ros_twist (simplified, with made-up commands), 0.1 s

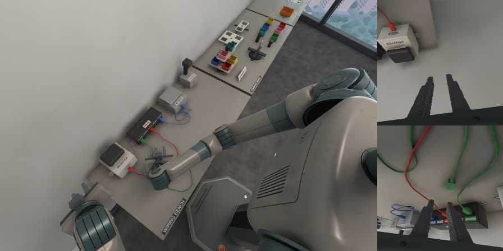R 535 7 68, 49 -53 -69, 73 68 -1, 30. L 595 333 292, 71 0 -70, 0 100 -1, 30. Base. Camera 265 214 935, 23 -42 -88, -83 -55 4

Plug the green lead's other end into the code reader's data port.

right_twist: {linear: {x: -0.001, y: 0.040, z: -0.026}, angular: {x: 0.00, y: 0.00, z: 0.00}}
right_gripper: {position: 0.030}
left_twist: {linear: {x: -0.013, y: 0.147, z: 0.036}, angular: {x: 0.00, y: 0.00, z: 0.00}}
left_gripper: {position: 0.030}
cmd_vel: {linear: {x: 0.000, y: 0.000}, angular: {z: 0.00}}
